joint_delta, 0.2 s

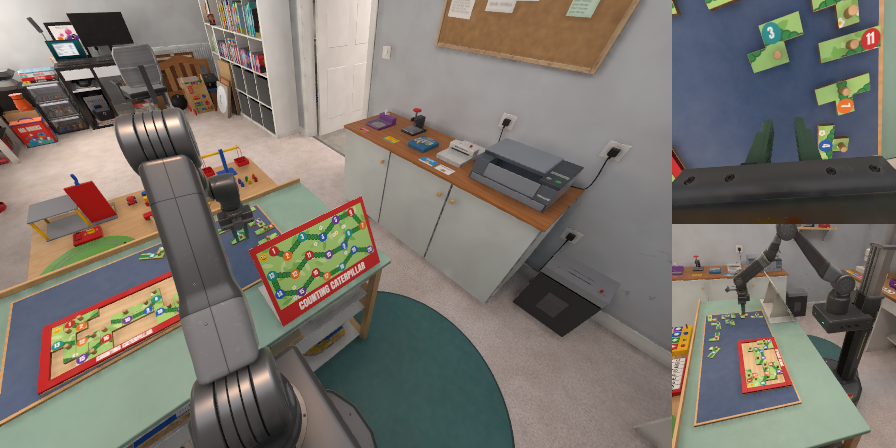R joints 12 59 70 1 51 -3, 628 -162 854, 1 0 -100, -16 -99 0, 25. Torso joints 492. Base. Head -38 44. Camera -102 -22 1542, 57 -46 -68, -61 -79 2

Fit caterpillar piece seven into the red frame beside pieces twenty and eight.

R497501500498500504500 B500471502 E501500
